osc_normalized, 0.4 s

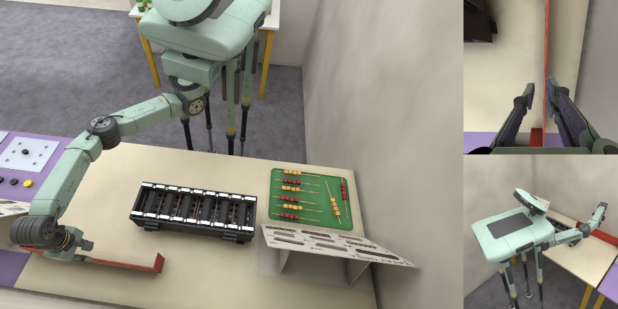R 886 -30 152, -1 0 -100, 96 27 -1, 22. Base. Camera 864 457 985, -52 -21 -83, -40 92 2

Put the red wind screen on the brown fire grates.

[0.068, -0.085, -0.004, 0.006, 0.004, -0.002, 0.64, 0.000, 0.000, 0.000]
